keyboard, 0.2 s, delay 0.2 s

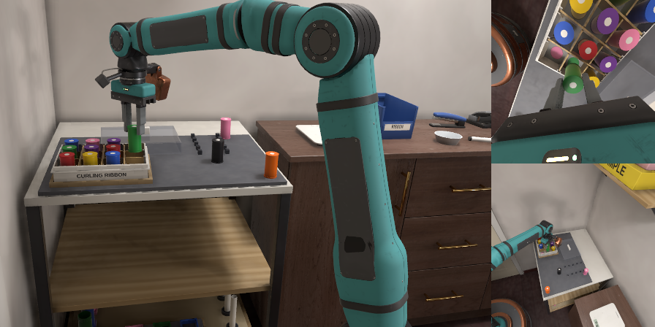R -269 351 1139, 0 100 0, -86 0 51, 34. Camera 481, 2 35 93, 100 -6 0

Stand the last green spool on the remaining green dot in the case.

> x6
